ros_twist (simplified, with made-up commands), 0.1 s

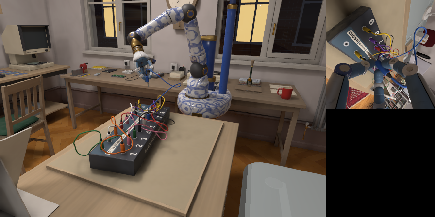R 420 -200 228, 50 50 -71, 62 36 70, 13, tips 0 -21 147, 14 3 146, -10 1 144. Base. Camera 1405 236 478, -88 -31 -36, -33 94 1

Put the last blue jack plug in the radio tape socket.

twist: {linear: {x: 0.019, y: -0.071, z: -0.115}, angular: {x: -0.05, y: -0.38, z: 0.09}}
gripper: {position: 0.000}
thumb: {thumb_x: 0.000, thumb_y: 0.000, thumb_z: 0.000}
index: {index_x: 0.000, index_y: 0.000, index_z: 0.000}
middle: {middle_x: 0.000, middle_y: 0.000, middle_z: 0.000}
cmd_vel: {linear: {x: 0.000, y: 0.000}, angular: {z: 0.00}}
